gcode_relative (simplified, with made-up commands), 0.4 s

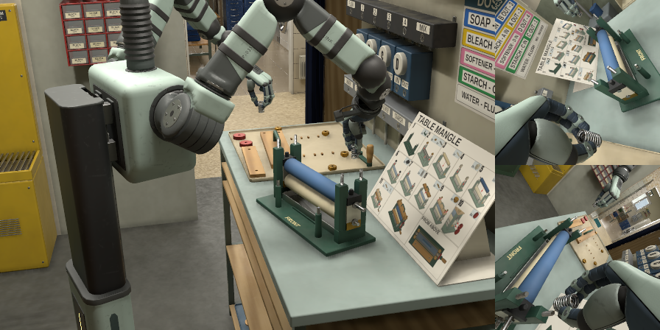R 475 -230 1117, 11 -3 -99, 28 96 0, 13, tips 13 26 104, 20 51 106, 5 50 105, -8 35 50. L 489 217 1118, 10 5 -99, -49 87 -1, 11, tips 13 -26 104, 19 -50 105, 6 -49 105, -8 -36 48. Base. Camera -380 -1231 1605, 45 81 -38, 86 -50 -3

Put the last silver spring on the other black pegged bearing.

T1 G91 G1 X-1.5 Y0.0 Z-5.9 A0.4 B0.4 C4.8 S0.0
T1 M100 (thumb) 0.1 0.5 -0.1
T1 M100 (ring) 0.0 0.1 1.7
T2 G91 G1 X-1.3 Y-52.2 Z-6.3 A-0.4 B0.4 C-11.5 S0.0
